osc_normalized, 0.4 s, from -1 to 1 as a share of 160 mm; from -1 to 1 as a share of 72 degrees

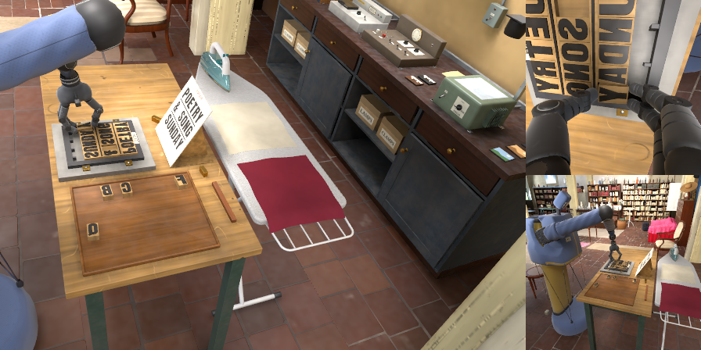R 557 229 922, 14 1 -99, -99 -2 -14, 49, tips 0 -37 177, 15 35 178, -15 34 178. Base. Camera 506 -1172 1917, 40 65 -64, 91 -38 18

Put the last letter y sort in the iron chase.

[0.009, 0.004, -0.004, 0.000, 0.000, 0.000, 0.30, 0.000, -0.012, 0.000, 0.000, 0.009, 0.002, 0.000, 0.007, 0.000, 0.000, 0.000, 0.000]
